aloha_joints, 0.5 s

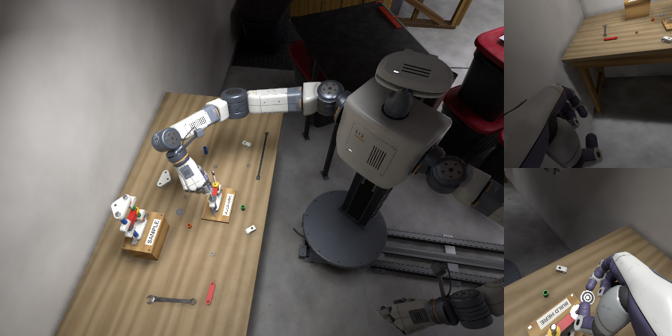R joints 81 48 -61 63 114 -99 -40, 573 -307 201, -35 9 -93, 37 93 -5, 10, tips 17 26 107, 18 58 109, 7 44 68, -10 41 60, -21 40 54. L joints 67 95 -71 119 112 -47 -2, 430 338 139, -11 -33 -94, -92 39 -3, 16, tips 18 -26 107, 17 -68 108, 6 -44 74, -10 -40 66, -21 -39 59. Torso joints 607. Base. Camera 822 240 1157, -35 -43 -83, -74 67 -4
[1.167, 1.666, -1.238, 2.070, 1.948, -0.818, -0.037, 0.16, 0.018, -0.026, 0.107, 0.017, -0.068, 0.108, 0.006, -0.044, 0.074, -0.010, -0.040, 0.066, -0.021, -0.039, 0.059, 1.412, 0.838, -1.071, 1.092, 1.983, -1.730, -0.706, 0.10, 0.017, 0.026, 0.107, 0.018, 0.058, 0.109, 0.007, 0.044, 0.068, -0.010, 0.041, 0.060, -0.021, 0.040, 0.054, 0.607, 0.000, 0.000, 0.000]

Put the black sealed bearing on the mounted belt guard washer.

[1.167, 1.665, -1.238, 2.070, 1.948, -0.818, -0.037, 0.16, 0.018, -0.025, 0.107, 0.018, -0.068, 0.108, 0.006, -0.044, 0.073, -0.010, -0.040, 0.066, -0.021, -0.039, 0.059, 1.362, 0.844, -1.069, 1.104, 1.973, -1.693, -0.733, 0.07, 0.017, 0.028, 0.106, 0.019, 0.054, 0.106, 0.007, 0.044, 0.068, -0.010, 0.041, 0.060, -0.021, 0.040, 0.055, 0.607, 0.000, 0.000, 0.000]
